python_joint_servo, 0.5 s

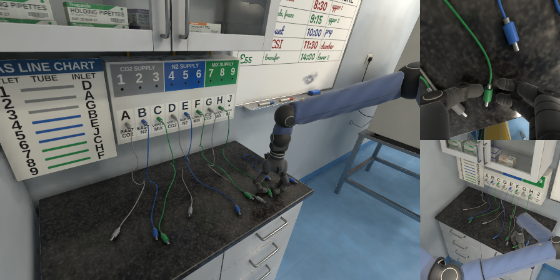R joints 110 57 -128 109 -67 7 -95, 676 -421 4, -6 4 -100, -58 -81 0, 23, tips 0 -24 158, 15 22 160, -15 22 160. Torso joints 684. Base. Camera 367 320 644, 60 -64 -47, -70 -71 7
arm.servo_j([1.915, 0.990, -2.229, 1.898, -1.171, 0.126, -1.663])
arm.gripper.move(0.023)
arm.move_thumb(0.000, -0.024, 0.158)
arm.move_index(0.015, 0.022, 0.160)
arm.move_middle(-0.015, 0.022, 0.160)
torso.move(0.684)
base.move(0.000, 0.000, 0.000)

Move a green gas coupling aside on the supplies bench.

arm.servo_j([1.939, 0.996, -2.217, 1.909, -1.197, 0.142, -1.659])
arm.gripper.move(0.022)
arm.move_thumb(0.000, -0.023, 0.158)
arm.move_index(0.015, 0.022, 0.161)
arm.move_middle(-0.015, 0.023, 0.160)
